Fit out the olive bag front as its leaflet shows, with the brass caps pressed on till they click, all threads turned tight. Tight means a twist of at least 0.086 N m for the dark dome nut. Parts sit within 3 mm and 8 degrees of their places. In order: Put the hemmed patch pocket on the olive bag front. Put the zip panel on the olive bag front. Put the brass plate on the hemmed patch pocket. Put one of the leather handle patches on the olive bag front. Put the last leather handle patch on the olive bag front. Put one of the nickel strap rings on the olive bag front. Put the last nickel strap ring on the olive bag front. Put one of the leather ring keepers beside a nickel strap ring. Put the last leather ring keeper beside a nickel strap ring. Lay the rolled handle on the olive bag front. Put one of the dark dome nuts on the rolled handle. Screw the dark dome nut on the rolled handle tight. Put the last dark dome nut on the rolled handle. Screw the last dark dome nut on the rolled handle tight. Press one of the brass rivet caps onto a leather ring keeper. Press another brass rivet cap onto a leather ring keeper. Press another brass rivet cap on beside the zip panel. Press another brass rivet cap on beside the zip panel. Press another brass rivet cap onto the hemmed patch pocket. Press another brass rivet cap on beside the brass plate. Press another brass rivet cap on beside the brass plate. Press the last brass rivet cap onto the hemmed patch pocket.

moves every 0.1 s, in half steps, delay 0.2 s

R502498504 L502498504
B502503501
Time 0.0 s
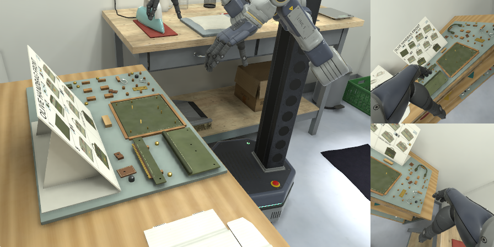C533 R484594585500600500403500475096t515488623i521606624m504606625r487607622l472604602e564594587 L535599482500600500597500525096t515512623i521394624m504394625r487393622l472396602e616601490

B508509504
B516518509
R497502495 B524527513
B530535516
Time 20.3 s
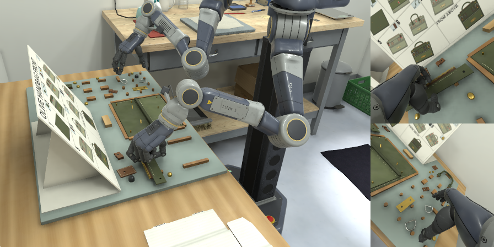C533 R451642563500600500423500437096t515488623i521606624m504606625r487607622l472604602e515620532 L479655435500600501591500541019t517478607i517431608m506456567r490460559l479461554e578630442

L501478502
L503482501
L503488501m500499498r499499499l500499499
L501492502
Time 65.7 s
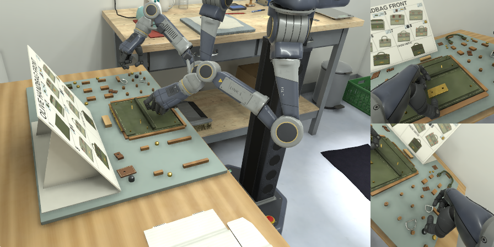C533 R451642564500600500423500437015t517526607i518568608m506544574r490540567l479539560e521641559 L483651501474590535590510543033t513488608i516424607m506456571r490460562l479461556e582638454

L488498417490440487500r500500502e459520545
L489502410491436485500r500500502e441504514
L488502407491434485500e424488484
L485500406492434484500e418476470
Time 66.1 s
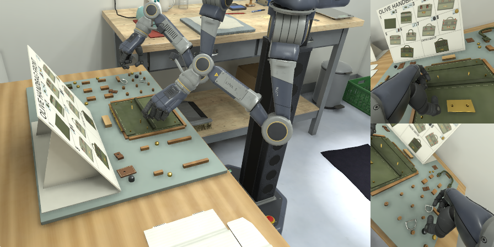C533 R451642564500600500423500437015t517526607i518568608m506544574r490540567l479539560e521641559 L481650484471594518567507574028t516483607i516424607m506457574r490459565l478461559e577642464

L483500406494434483500e415468469
L484500408497436484500e419464473
L484498413500438485500
L488496431500452487500
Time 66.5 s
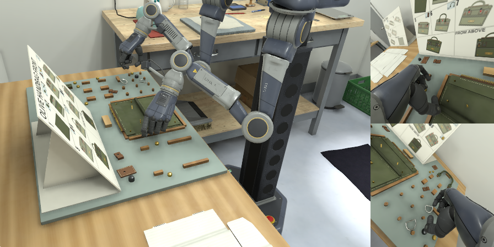C533 R451642564500600500423500437015t517526607i518568608m506544574r490540567l479539560e521641559 L478651465477597502529505595027t516483607i516424607m506457574r490460566l478461559e560638459

L493498452502466490500
L493496461502472495500e471494518
L493498461502474495500e471510551
L495502456501472493500e467510562
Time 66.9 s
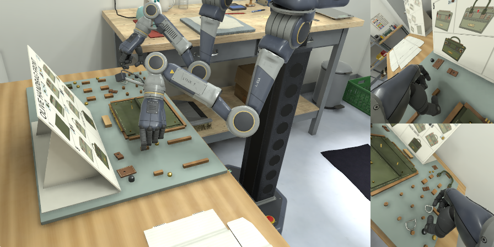C533 R451642564500600500423500437015t517526607i518568608m506544574r490540567l479539560e521641559 L475651448488599496489502599027t516483607i516424607m506457574r490460566l478461559e548632456

L493502442502462490500e451492551
L490502430504454489500e437472536
L493502442505460491500e445466519
L497500460504472494500e461470502
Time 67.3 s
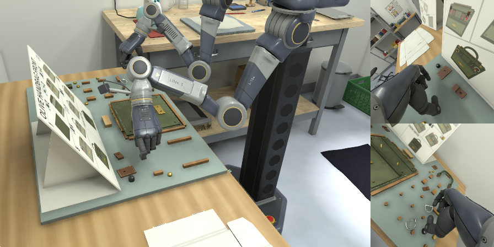C533 R451642564500600500423500437015t517526607i518568608m506544574r490540567l479539560e521641559 L473651436496600497464501593027t516483607i516424607m506457574r490460566l478461559e539632467

L499496478502486499500
hold
hold
hold
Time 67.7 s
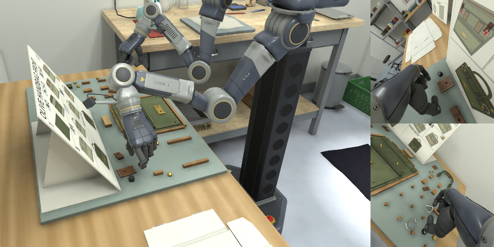C533 R451642564500600500423500437015t517526607i518568608m506544574r490540567l479539560e521641559 L472651429500600500448500585027t516483607i516424607m506457574r490460566l478461559e531626468

L498504496497500499500
L493510494
L490516493497502499500
L490520493497504499500
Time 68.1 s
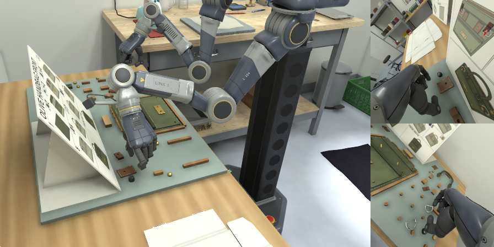C533 R451642564500600500423500437015t517526607i518568608m506544574r490540567l479539560e521641559 L472652428500600499448501585027t516483607i516424607m506457574r490460566l478461559e531626468

L494518496
L497516499
L500514500
L503508501
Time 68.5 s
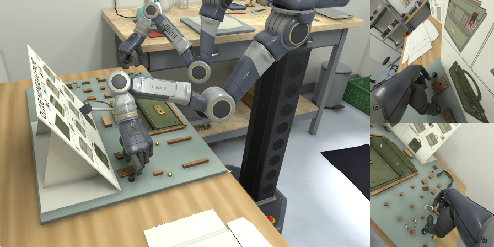C533 R451642564500600500423500437015t517526607i518568608m506544574r490540567l479539560e521641559 L470656427501600498450503586027t516483607i516424607m506457574r490460566l478461559e530626469

L503502501
hold
L502500499499500498500t500499500
hold
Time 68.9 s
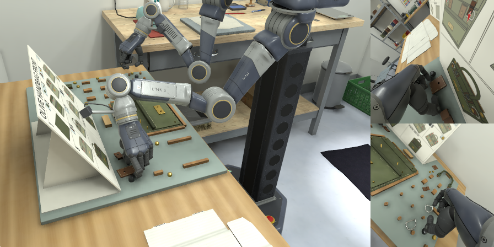C533 R451642564500600500423500437015t517526607i518568608m506544574r490540567l479539560e521641559 L470658427501600498449503586027t516483607i516424607m506457574r490460566l478461559e530626469

L503500501500500500500t501499500
hold
Lt501496500i500504500
Lt501495500i501505500
hold
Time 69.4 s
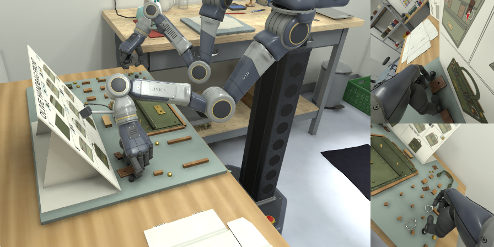C533 R451642564500600500423500437015t517526607i518568608m506544574r490540567l479539560e521641559 L470658427501600498450503586027t516482606i516424607m506457574r490460566l478461559e530626469

Li500505500
Li500505500
Lt500499500i500505500
Lt499504500i500505500
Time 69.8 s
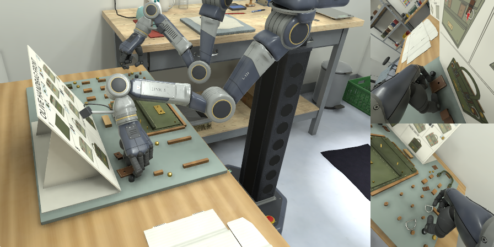C533 R451642564500600500423500437015t517526607i518568608m506544574r490540567l479539560e521641559 L470658427501600498450503586019t517477606i517430607m506457574r490460566l478461559e530626469

Lt500499499i500501499
Lt500496499i500502499m500500498r500500498l501499499
Lm500500497r500500497l501499498
Li501504499m500500497l501500497
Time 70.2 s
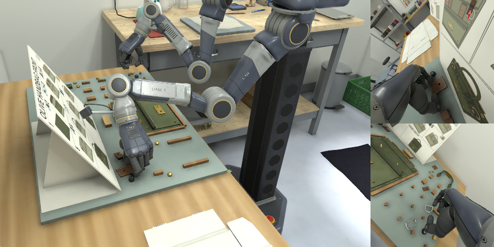C533 R451642564500600500423500437015t517526607i518568608m506544574r490540567l479539560e521641559 L470658427501600498449503586019t517479606i517434607m506457574r490460566l478461559e530626469

Lt500496499i501506498m500500497r500500497l500500498
L502500499i501507498m500500497r500500497l500500498
Lt500495498m500500497l500500498
L502496499i501508497m500500497r500500497l500499498
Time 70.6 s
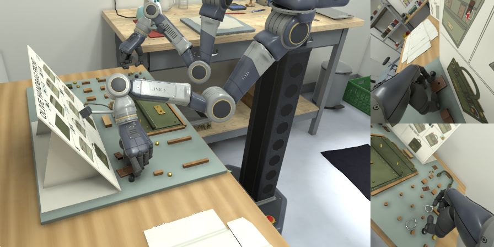C533 R451642564500600500423500437015t517526607i518568608m506544574r490540567l479539560e521641559 L470658427501600497450503586017t517477607i517432608m506457570r490460562l479461556e530626469

L502488499
L503478501t500493497i502509496m500500497r500499497l501499498
L501472502
L502470504500504500500m500500497l500499498
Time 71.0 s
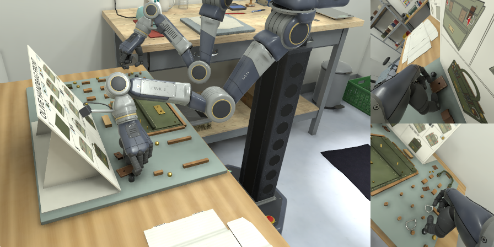C533 R451642564500600500423500437015t517526607i518568608m506544574r490540567l479539560e521641559 L470657427502600498450503586017t517477607i517432608m506456567r490460559l478460554e530626469

L502472508500512500500
L500480520500530500500m500499498r499499499l500499498
L500488529500546500500
L499494536500560500500
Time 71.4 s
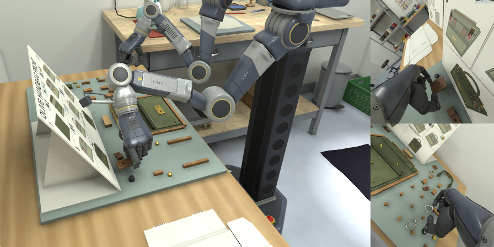C533 R451642564500600500423500437015t517526607i518568608m506544574r490540567l479539560e521641559 L470651428501600498453503588017t517476607i518432608m506456564r490459557l478459552e530625468

L497498541500568500500r500499499
L497498541500570500500
L497498541502570499500
L497500541502570499500
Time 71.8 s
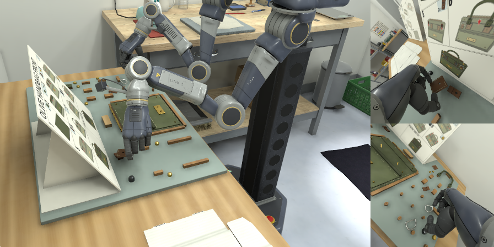C533 R451642564500600500423500437015t517526607i518568608m506544574r490540567l479539560e521641559 L469650436500600497502503600017t517476607i518432608m506455563r490458556l478458551e539633469

L498500543500570500500
L498500543501570502500
L498500543502572499500e535514495
L497498541502572499500
